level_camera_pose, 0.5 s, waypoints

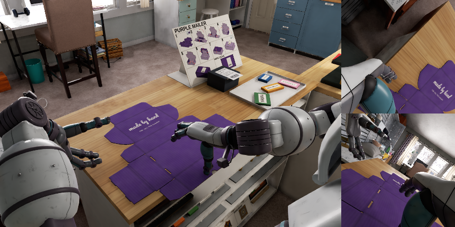R 65 593 632, -23 94 25, -64 -34 69, 119, tips 22 -17 150, 30 133 151, 6 133 153. L -217 527 621, 78 30 54, 34 -94 4, 119, tips 21 17 150, 30 -133 152, 6 -133 152. Base. Camera 652, 0 57 82, 100 0 0
R516648408477594525436466569119t500500500i500500500m500500500 L446632405578530554534406504119t500500500i500500500m500500500 B500500500

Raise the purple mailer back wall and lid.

Ri500501500 L442636416573506568505400504119m500501500
